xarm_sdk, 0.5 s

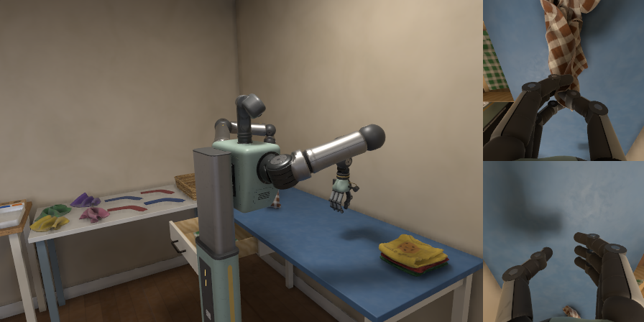R 497 -149 1001, 0 2 -100, -100 0 0, 35, tips 0 -27 145, 23 25 147, 0 26 147, -23 25 146. L 469 407 1033, -5 1 -100, 98 -17 -5, 0, tips 0 0 141, 23 5 141, 0 -13 148, -23 3 142. Base. Camera -657 -1152 1559, 50 84 -21, 85 -52 -5
right.set_servo_cartesian([497.5, -149.3, 1001.2, 180.0, 1.1, -90.2])
right.set_gripper_position(236)
right.move_thumb(0.0, -27.1, 145.1)
right.move_index(23.0, 25.1, 146.6)
right.move_middle(0.0, 25.5, 146.5)
right.move_ring(-23.0, 25.0, 146.4)
left.set_servo_cartesian([469.1, 407.3, 1033.0, -176.9, -0.2, 80.0])
left.set_gripper_position(0)
left.move_thumb(0.0, 0.3, 141.1)
left.move_index(23.0, 5.0, 141.1)
left.move_middle(0.0, -12.6, 148.2)
left.move_ring(-23.0, 3.3, 142.4)
base.move(0.0, 0.0, 0.0)

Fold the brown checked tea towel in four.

right.set_servo_cartesian([497.3, -149.3, 1001.5, 180.0, 1.2, -90.2])
right.move_thumb(0.0, -27.4, 145.0)
right.move_index(23.0, 25.2, 146.6)
right.move_middle(0.0, 25.9, 146.6)
right.move_ring(-23.0, 25.1, 146.3)
left.set_servo_cartesian([479.6, 352.4, 1100.5, -182.9, -0.7, 82.0])
left.move_thumb(0.0, -13.2, 132.9)
left.move_index(23.0, 4.5, 141.0)
left.move_middle(0.0, 6.4, 140.6)
left.move_ring(-23.0, 5.8, 140.8)
base.move(-0.1, 0.1, 0.0)
